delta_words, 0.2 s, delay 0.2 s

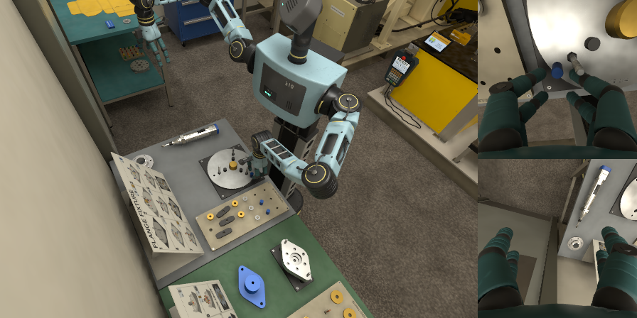R -311 683 1009, 0 100 0, 72 0 -69, 112, tips 19 -66 131, 19 66 131, -19 66 131, -19 -66 131. L 129 1042 692, -1 100 0, -38 -1 92, 29, tips 18 23 131, 19 -22 131, -19 -21 131, -19 21 131. Base. Camera 1079, 4 81 59, 100 -5 0

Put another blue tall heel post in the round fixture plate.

R right 0 tipaway 0 L right 12 up 64 near 40 ccw 1 open 1t500501500i500500500m500499500r500500500 B500500500
